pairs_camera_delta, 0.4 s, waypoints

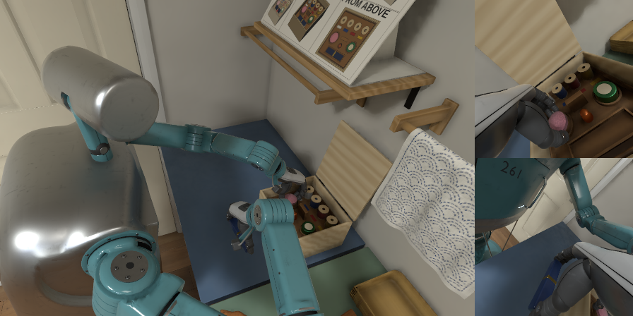R 8 204 775, -2 75 67, -46 -60 66, 96, tips 15 -12 123, 21 105 124, 4 104 125. L 173 131 914, 1 79 61, -91 26 -32, 40, tips 15 -20 125, 21 -75 125, 4 -75 125. Base. Camera 807, 2 -75 -67

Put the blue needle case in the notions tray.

R: position x=-1 y=+0 z=-1 grip=-9 thumb thumb_x=-1 thumb_y=+10 thumb_z=+2 index index_x=-1 index_y=-13 index_z=+3 middle middle_x=+0 middle_y=-2 middle_z=+0 | L: position x=+0 y=+0 z=+0 grip=+8 thumb thumb_x=+0 thumb_y=+6 thumb_z=+0 index index_x=+0 index_y=-3 index_z=+0 middle middle_x=+0 middle_y=-3 middle_z=+0 | base forward=+0 left=+0 turn_left=+0.0
